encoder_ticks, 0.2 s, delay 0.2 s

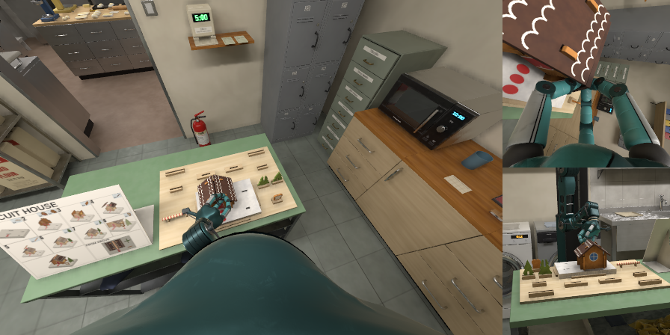R joints -45 -13 137 -17 -93 79, 405 106 155, 85 -32 -41, 16 -59 79, 4, tips 0 -16 153, 7 4 152, -6 4 152. Torso joints 714. Base. Camera 103 -1 780, 59 -1 -81, -2 -100 0
1538,1905,3604,1853,986,2944,4,0,-16,153,7,4,152,-6,4,152,714,0,0,2048

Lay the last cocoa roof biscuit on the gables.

1537,1905,3604,1853,986,2944,14,0,-22,153,13,8,153,-13,7,152,714,0,0,2048
